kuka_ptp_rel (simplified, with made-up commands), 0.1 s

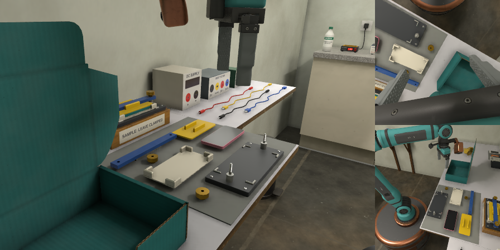R joints -7 -22 108 0 94 -13, 423 49 1070, 0 1 -100, -35 94 1, 110. Camera 386 539 1160, 20 -91 -36, -97 -23 3

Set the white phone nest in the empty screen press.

PTP_REL {A1 2.74, A2 0.68, A3 1.01, A4 -0.01, A5 -1.58, A6 -7.60}
